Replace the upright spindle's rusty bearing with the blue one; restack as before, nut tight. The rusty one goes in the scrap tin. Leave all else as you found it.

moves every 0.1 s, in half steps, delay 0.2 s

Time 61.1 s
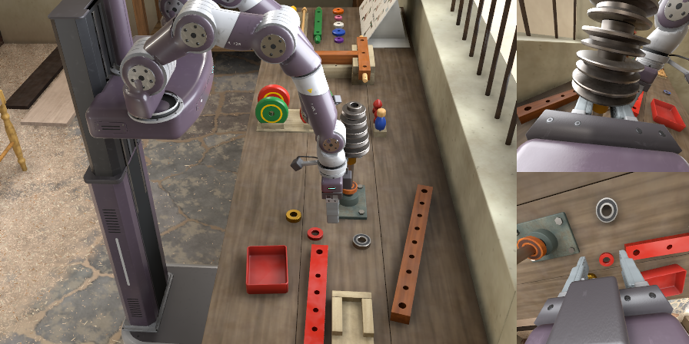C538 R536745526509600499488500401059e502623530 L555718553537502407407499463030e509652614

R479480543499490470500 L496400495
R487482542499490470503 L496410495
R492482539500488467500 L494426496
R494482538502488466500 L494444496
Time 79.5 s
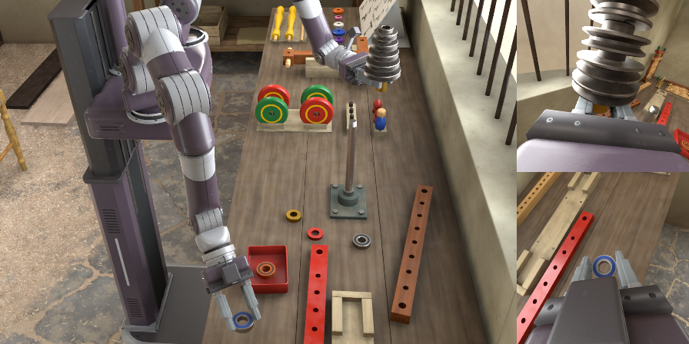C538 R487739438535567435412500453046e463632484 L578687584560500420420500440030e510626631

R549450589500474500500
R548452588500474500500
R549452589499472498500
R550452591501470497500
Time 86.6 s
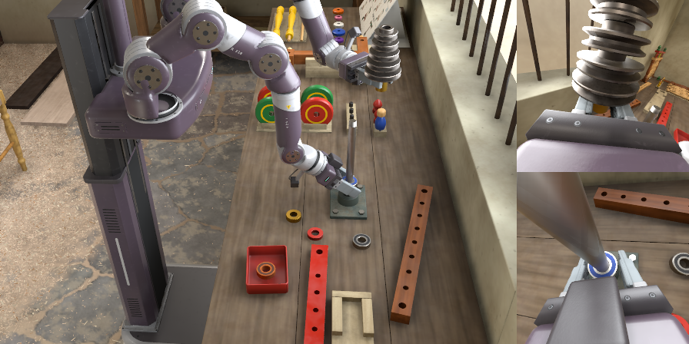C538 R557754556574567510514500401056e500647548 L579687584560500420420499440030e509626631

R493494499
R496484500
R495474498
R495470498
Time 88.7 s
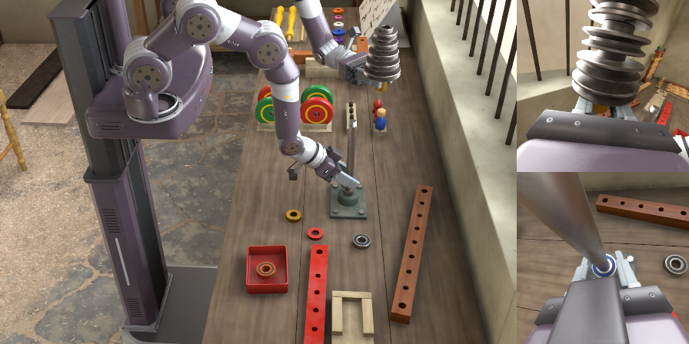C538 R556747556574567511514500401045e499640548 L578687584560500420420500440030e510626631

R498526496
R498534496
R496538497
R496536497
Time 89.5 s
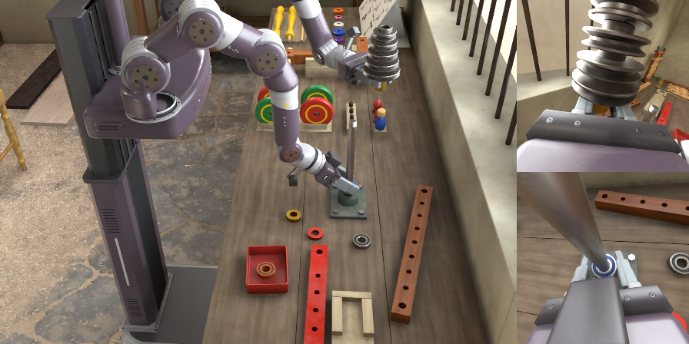C538 R557751556575565511514500401045e500646548 L578687584560500420420500440030e510626631

R496524497
R496526497
hold
hold
hold
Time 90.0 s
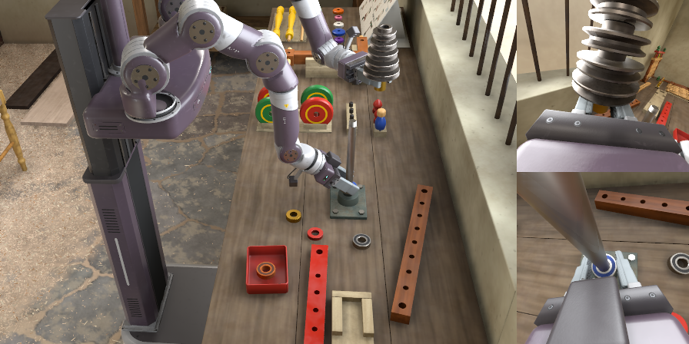C538 R557752556575565511514500401045e500646548 L578687584560500420420500440030e510626631

R496526495
R496528495
hold
hold
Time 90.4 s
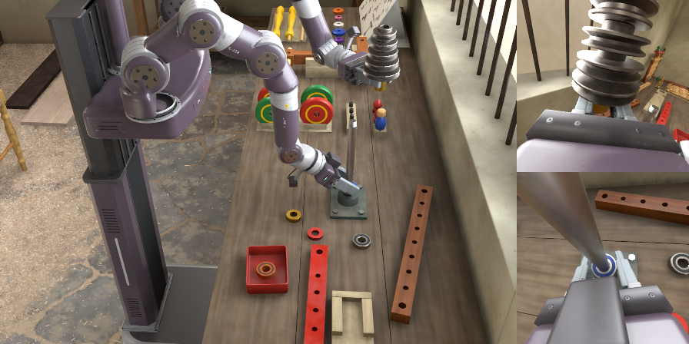C538 R557752556575565511514500401045e500647548 L578687584560500420420500440030e510626631

hold
R496510495
R494500496500502504516
R494498496
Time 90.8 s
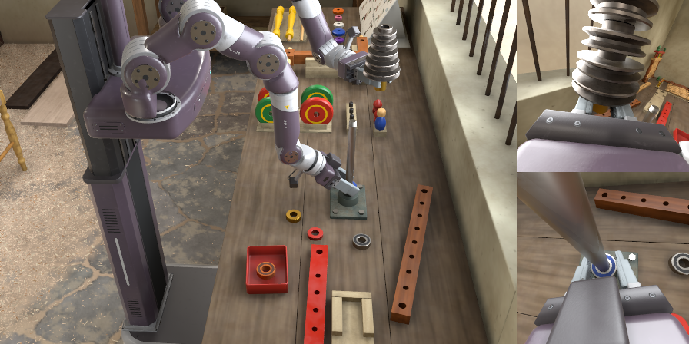C538 R557753556575566511515500401045e500647548 L578687584560500420420500440030e510626631

hold
hold
R491494500
R474490497
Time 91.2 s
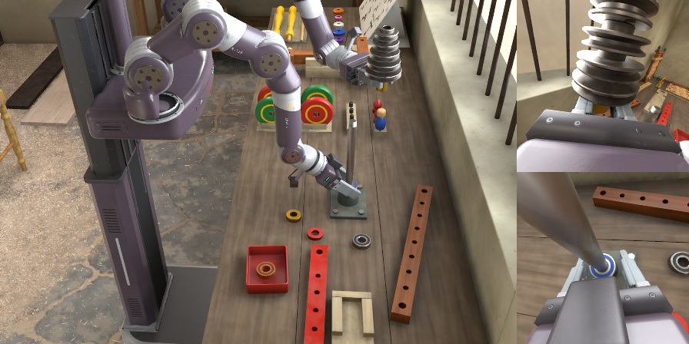C538 R557753555574567510514500401061e500646548 L578687584560500420420500440030e509626631

R453484494
R433472490
R420462485
R418456473499504498500
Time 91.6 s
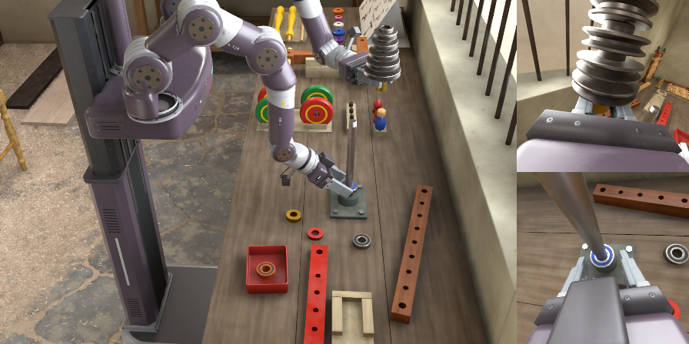C538 R548749554573567510514500401061e497641548 L578687584560500420420499440030e509626631

R425460454499510498500
R452482428500518500500
R484504406500526500500 L496490497
R507518399499528507500 L492490488499502498500
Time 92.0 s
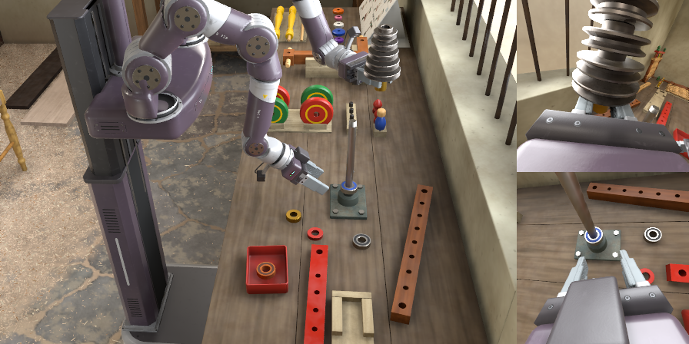C538 R533743542574567503504500400061e494634542 L578687584560500420420500440030e509626631

R520522406501526515500 L483490479499504498500
R525522426502520523500 L471490467499508498500
R528518447501514530500 L461490456497510499500
R529514464503510534500 L459490451496512497500
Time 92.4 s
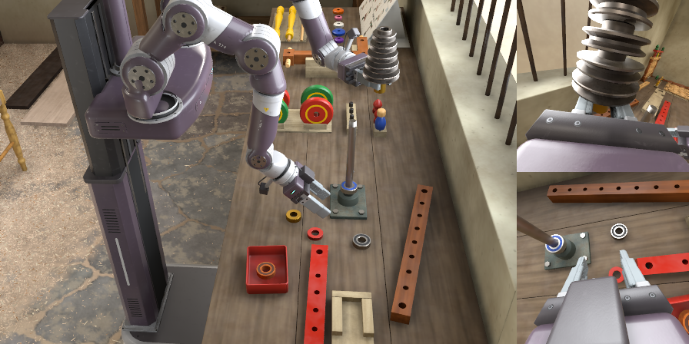C538 R537747525566574493489501401061e496635530 L575687580557500418418500443030e509625629

R530512475505506533500 L459490451498514496500
R531512481506504535500 L461490450499514498500
R531510485504504536500 L460492448497512499500
R530508488506502535500 L459492451497512499500
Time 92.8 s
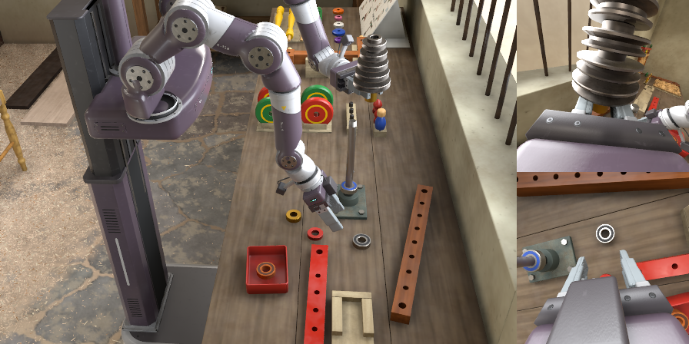C538 R545751519545589493483500401061e500632527 L567688569549500413413500451030e508625624

R529508491506500535500 L457492452497514499500
R528506489506502535500e535530490 L460488453497514499500
R529506491505502533500 L461490455497512499500
R525506492506500531500 L470490465497510499500
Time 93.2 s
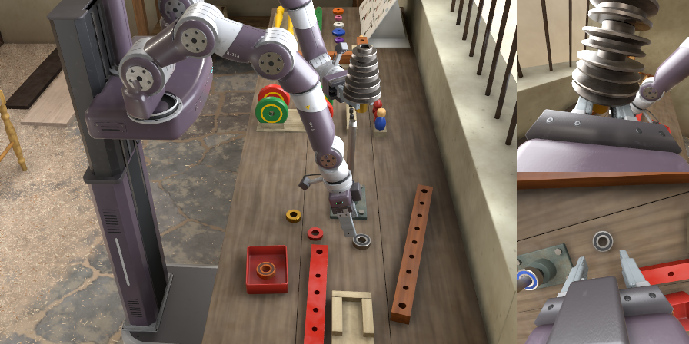C538 R552754516520598496482500402061e506636525 L559688558541501409409500459030e507625618

R519504493504500527500 L479490479497506499500
R510500497503502516500 L488488493
hold
R495496503500500500500
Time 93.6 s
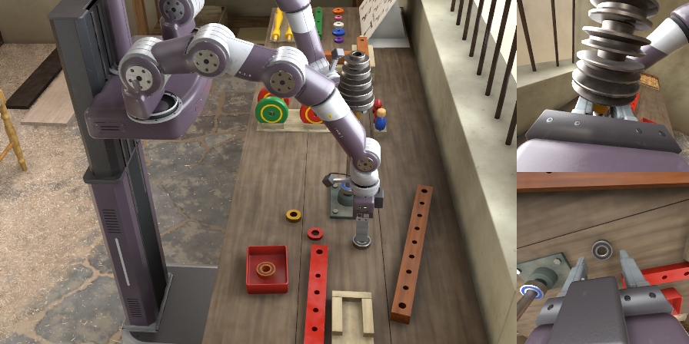C538 R558755514500600500481500402061e510646524 L555689552537501407407500463030e506625614

hold
hold
hold
hold
L495486503
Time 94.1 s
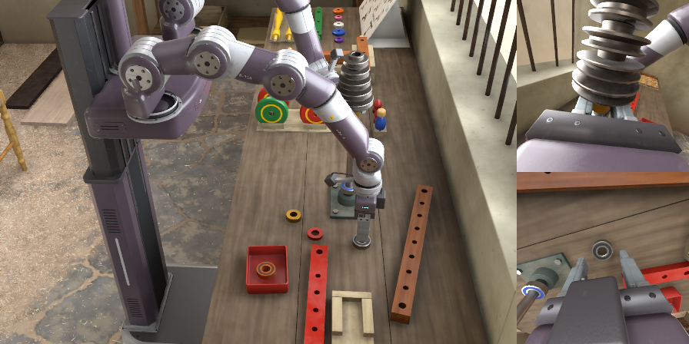C538 R558755514500600500481500402061e510647524 L555689552537501407407500463030e506625614

R495494503 L494484505
hold
hold
hold
R497514504 L497494504
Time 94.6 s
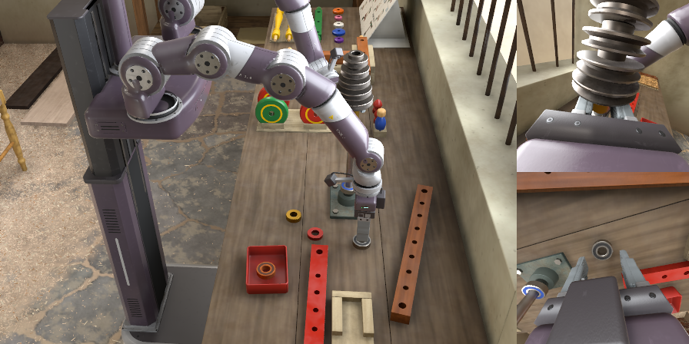C538 R557755514500600500481500402061e510646524 L555688552537500407407500463030e505625615

R497530504 L498500505
R497538504 L498504505
R498536501 L497504504
R496532502 L496504502
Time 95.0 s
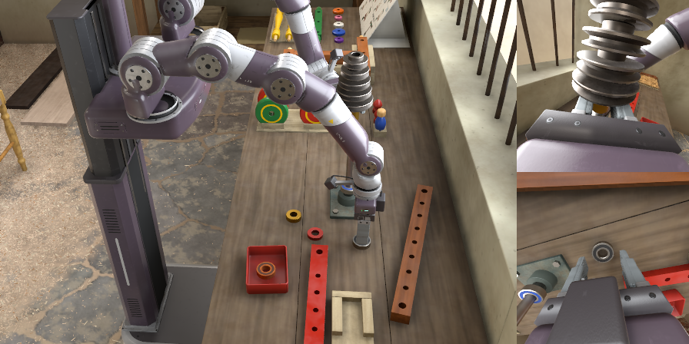C538 R558760515500600500481500402061e510653524 L555690553536500407407500464030e506627615

R495522503 L496502500
R495512503
L495490503
hold
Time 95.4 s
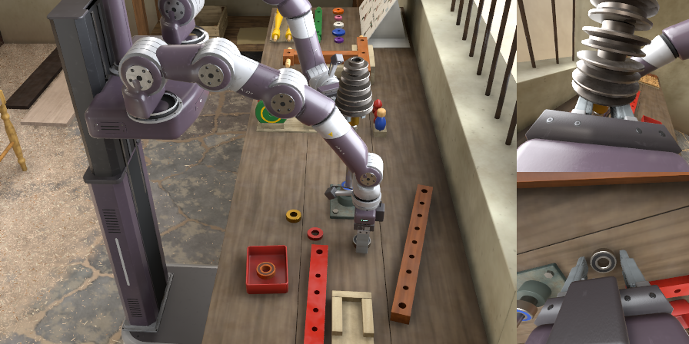C538 R558767515500600500481500402061e509659524 L555694553537501407407500463030e507629614

R496496502500498500460
R496494502500498500460 L496488502
R494494501499500498460
R494496501
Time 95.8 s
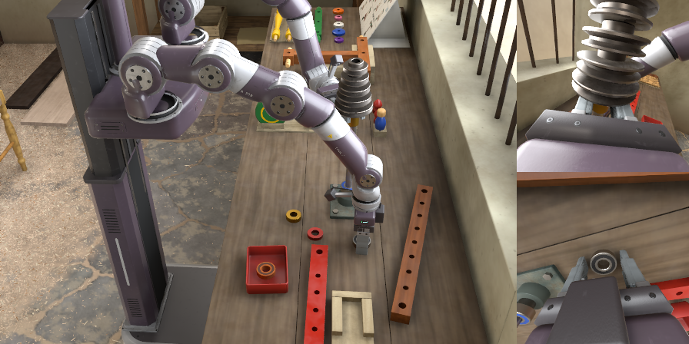C538 R558767515500600500482500402061e509659524 L555694553537500407407500463030e507630615

R496496502
hold
R496496502500500500490
R496496502500500500490
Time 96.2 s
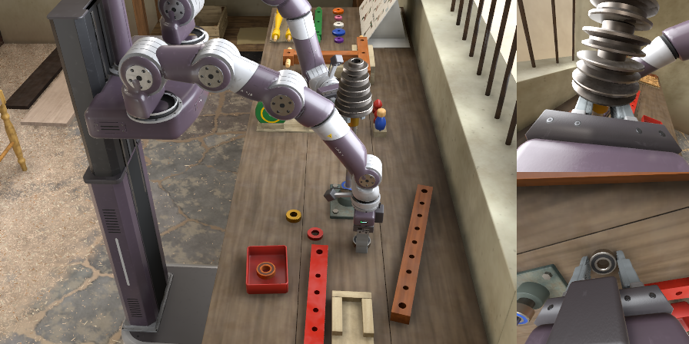C538 R558767515500600500482500402045e509659525 L555694553537500407407500463030e507630615

R496496502500500500490
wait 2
R496468502 L496498502
R496438502 L496510502
R496410502 L495528503
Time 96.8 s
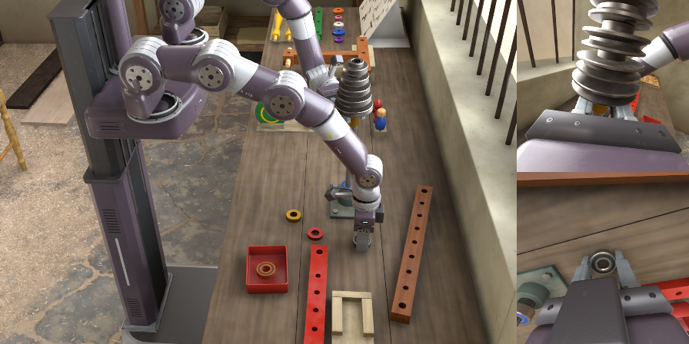C538 R557767515500600500482500402045e509657524 L555694553536500407407500463030e507630615

R495394503 L495540503
R495386503 L495556503497500499500
R496386502 L496564502
R498388501 L496566502
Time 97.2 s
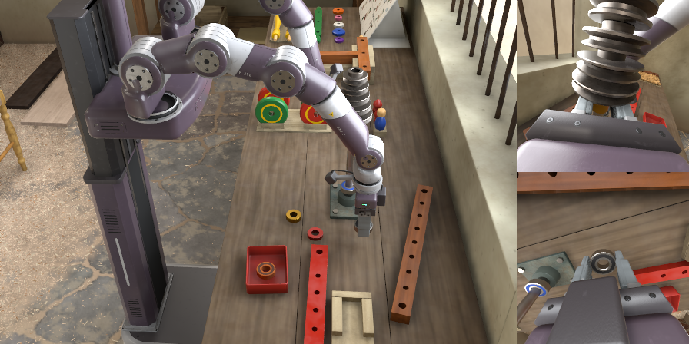C538 R558747515501600500482500402045e509636525 L555703553536500407407500464030e509641614

R496388502 L494566501
R496384502 L494570501
R496388506 L494566501
R494388516500498500500 L494566501
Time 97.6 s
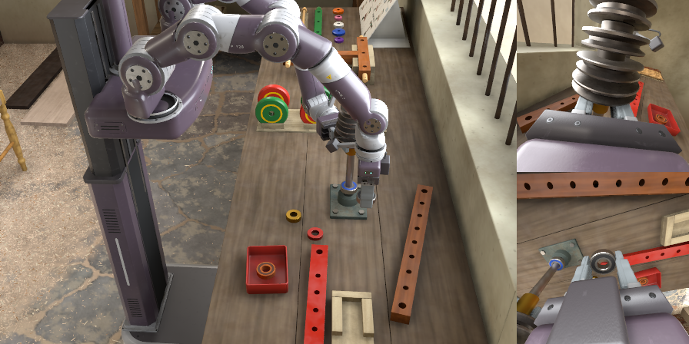C538 R558721515501600500482500402045e505618525 L555722553536500407407500464030e509658614

R492396530500494500500 L494560501
R490410553501488502500 L494550501
R487432579501482502500 L494536501
R484460596500478500500 L496520500
